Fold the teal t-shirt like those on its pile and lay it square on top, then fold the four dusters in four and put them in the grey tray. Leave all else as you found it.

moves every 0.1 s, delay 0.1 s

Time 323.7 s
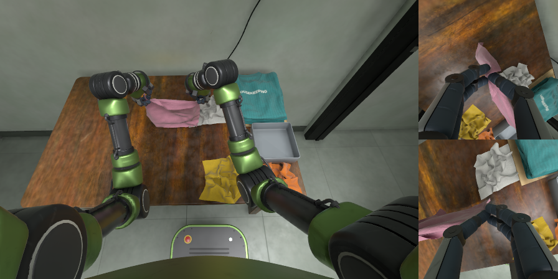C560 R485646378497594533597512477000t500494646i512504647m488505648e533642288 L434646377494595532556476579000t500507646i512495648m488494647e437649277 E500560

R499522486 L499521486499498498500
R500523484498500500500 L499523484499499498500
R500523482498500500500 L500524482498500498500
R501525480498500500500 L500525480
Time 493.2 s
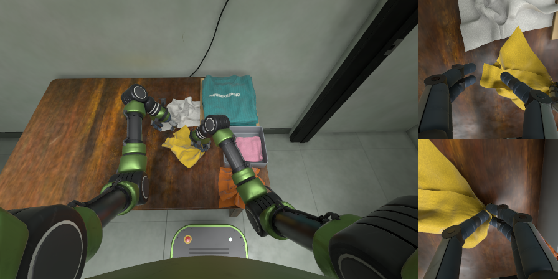C560 R496700354502600505600498492000t500493645i512505646m488504647e548647271 L455690375502600507597500478040t500529645i512472647m488472646e446640289 E500560

L532518507496510503500
L531520506496509503500
L527522505497507502500
L522524503497505502500
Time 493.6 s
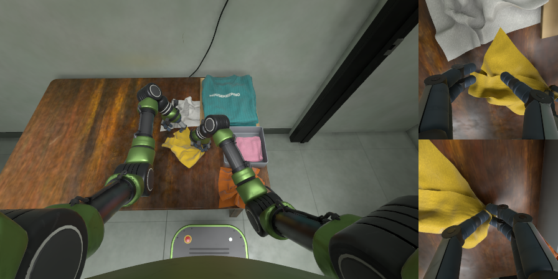C560 R496700354502600505600498492000t500493645i512505646m488504647e548647271 L465696377499600503594501467040t500529645i512472647m488472646e450636296 E500560

L516524502
L511524500499502500500
L507521499
L503517499
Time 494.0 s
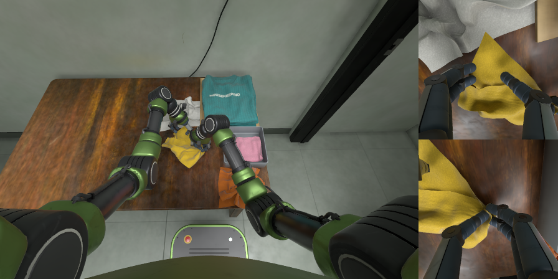C560 R495700354502600505600498492000t500493645i512505646m488504647e548647271 L470704378498600500593502464040t500529645i512472647m488472646e452634299 E500560

L502511499501500500500
hold
hold
hold
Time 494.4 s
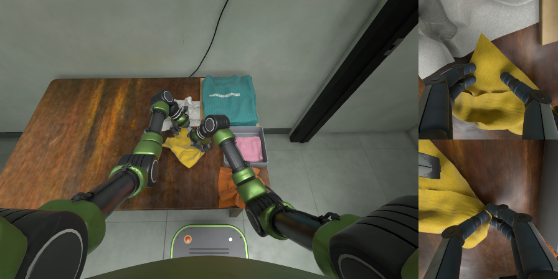C560 R496700354502600505600498492000t500493645i512505646m488504647e548647271 L471707378499600501593501464040t500529645i512472646m488472646e452634299 E500560

hold
R501499498t500515493i500489495m500487494
R502499496500499500500t500512494i500491496m500489495 Lt500501501i500501500
R504499494t500510496i500492497m500491496
R505499492501498500500t500509497i500494498m500492497
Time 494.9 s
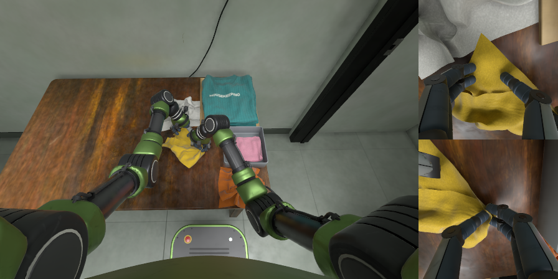C560 R496700354502600505600498492000t500493645i512505647m488504647e548647270 L471707378499600501593502464040t500529645i512472646m488472646e452634300 E500560

R506498491501498500500t500508497m500493497
R506498490500497500500t500507497i500495498
R506498489500497500500m500493497
R506499489500497500500m500494497
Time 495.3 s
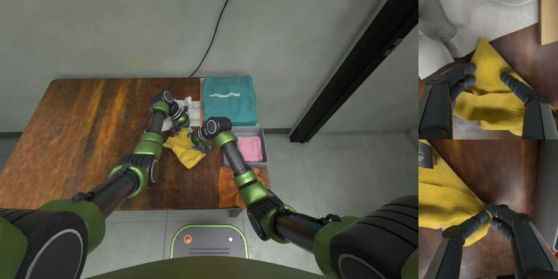C560 R497700351502600506600498495000t500493646i512505647m488505648e550648268 L471707379499600501593501464039t500528645i512472646m488472646e452633300 E500560

R506499489500497500500t500506497
R506499489i500496498
R506498489500497500500t500506498m500494498 Lt500502501
R506499488
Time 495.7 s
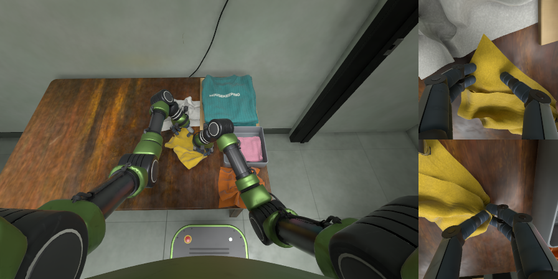C560 R499700348502600506600498498000t500493646i512505647m488504647e551649266 L471707379499600501593501464039t500528645i512472646m488472646e452633300 E500560

R506498489500497500500
R506499490
R505499491500498500500
R504499493
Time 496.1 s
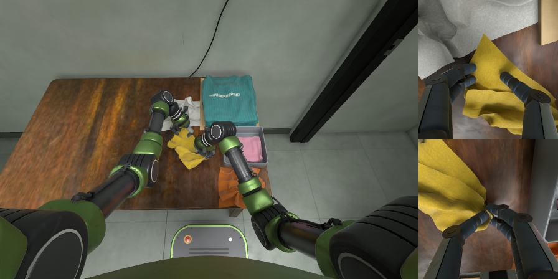C560 R501699345502600506600498500000t500493646i512506647m488505648e552650262 L471707379499600501593501464039t500529646i512472646m488472646e452633300 E500560

hold
hold
hold
Rt500505498
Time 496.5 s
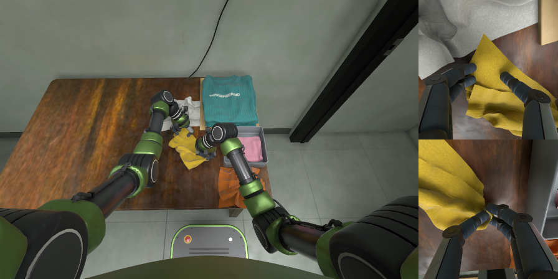C560 R502699343502600506600498501000t500493646i512506647m488505648e553650261 L471707379499600501593501464040t500529645i512473646m488472646e452633300 E500560

Lt500503500
hold
R500499499500499500500t500509496i500493497m500492496 L500500498
Rt500513494i500490496m500489495 L500496498
R500499498500498500500t500514493i500489495m500487494 L500491496t500502501i500499500
R501499498501498501500 L500486495
R501499497501497501500 L499485492500501500500t500499500
R501499497502497501500 L499487490499502501500t500498499
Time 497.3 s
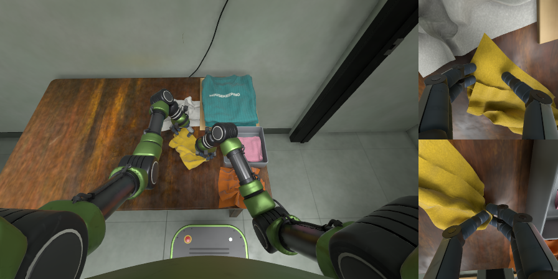C560 R502699343501600506600498503000t500493646i512505647m488504648e553650260 L471704377499600501593502464042t500531646i512472646m488472646e452635297 E500560

R501499497501497501500 L498490487498504501500
R501499497501497501500 L498492485498507502500
R501499497501497501500 L498494483498509502500t500499500
R501499497501497501500 L498495482498511502500
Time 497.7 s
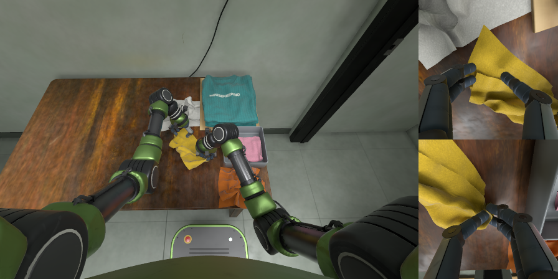C560 R502699342500600508600499507000t500493646i512505647m488504648e553650260 L470701374497600500591502459040t500529645i512472646m488472646e452637295 E500560

R501499496501497501500 L498497482498511501500
R501499497501497501500 L499501484499510501500
R501499497501497501500 L499504486499508501500
R501499498501497501500 L500508489500507500500
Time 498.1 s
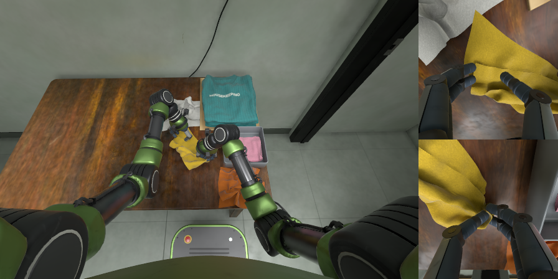C560 R502699341499600509600500510000t500493646i512505647m488504648e554651259 L469701369496600498587503450040t500529645i512472646m488472646e452638293 E500560

L500508492
L501505496500503500500
L500502498
hold
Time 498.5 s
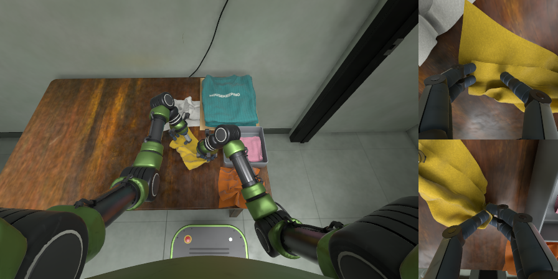C560 R502699341498600509599501512000t500493646i512505647m488504648e554651258 L469703366496600498583503445040t500529645i512472646m488472646e452639291 E500560

hold
L502500497501501499500
L503502496502502498500
L503504495503503498500
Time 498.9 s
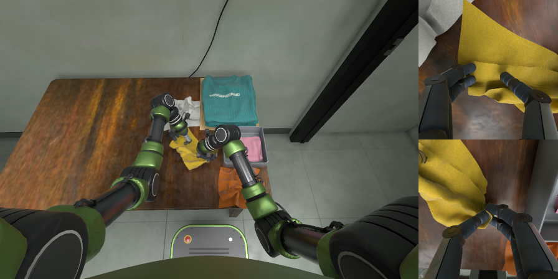C560 R502699341498600509599501512000t500493646i512505647m488504648e554651258 L470703366496600499583503444040t500529645i512472646m488472646e452639291 E500560

L503505495503503498500
L502507496
L501508497
L500506499
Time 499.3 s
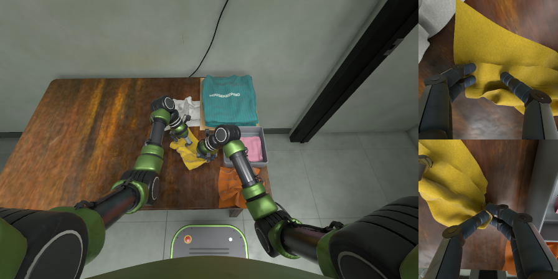C560 R502699341498600509599501512000t500493646i512505647m488504648e554651258 L470705365498600502581503442040t500529645i512472646m488472646e452640289 E500560

hold
L500501500
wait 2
L501500498t500496500i500504500m500504500
L503500497i500505500m500505500
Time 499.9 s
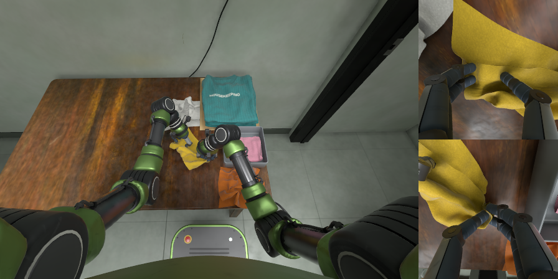C560 R502699341498600509599501512000t500493646i512505647m488504648e554651259 L470707365498600502581502442040t500529645i512472646m488472646e452640289 E500560

L504500497t500496500
L504499497t500496500i500505500m500505500
L504499497t500496500i500505500m500505500
L504500496t500496500i500505500
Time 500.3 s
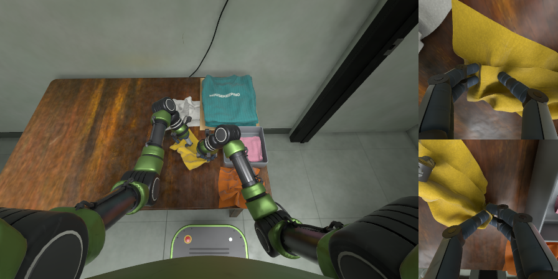C560 R502699341498600509599501512000t500493646i512505647m488504648e554651259 L472707365498600502581503442028t500523645i512478646m488478646e453641288 E500560

L504500496t500496500i500505500m500505500
L504500496t500496500i500505500m500505500
L504500496t500496500i500505500
L504500496t500496500i500505500m500505500
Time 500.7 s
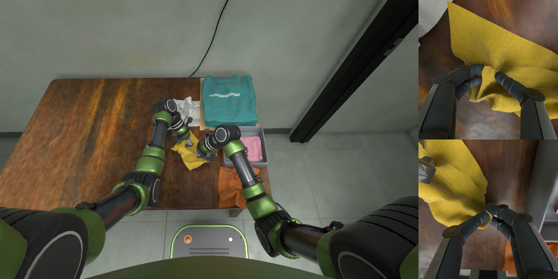C560 R502699341498600509599501512000t500493646i512505647m488504648e554651258 L473707364498600502581503442019t500519645i512483647m488482647e453641287 E500560

L504500496t500496500i500505500m500505500
L504500496t500496500i500505500m500505500
L504500497t500496500i500505500m500505500
L504500497t500496500i500505500m500505500
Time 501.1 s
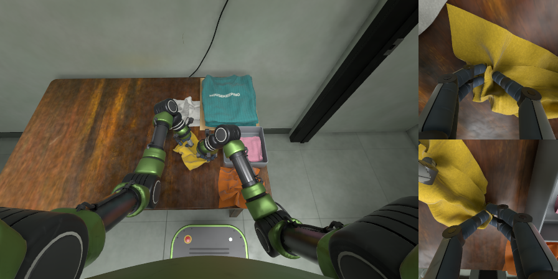C560 R502699341498600509599501512000t500493646i512505647m488504648e554651259 L474707363498600502581503442010t500514645i512488647m488487647e453642287 E500560

Lt500496500i500505500m500505500
Lt500496500i500505500m500505500
Lt500495500i500506500m500505500
Lt500495500i500506500m500506500
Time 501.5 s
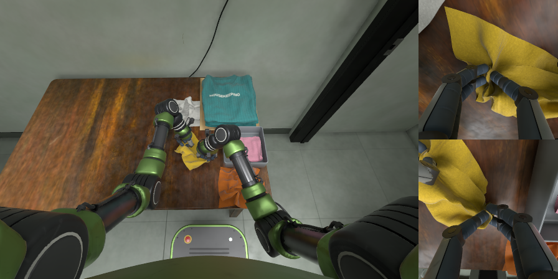C560 R502699341498600509599501512000t500493646i512505647m488504648e554651259 L475706363498600502581503442002t500511646i512492647m488491647e454642286 E500560

Lt500495500i500507499m500506500
Lt500499499i500503498m500507499
Lt500496498i500506497m500504498
Lt500491496i500509496m500507496
Lt500487495i500512496m500509496
Lt500486494i500513495m500511495
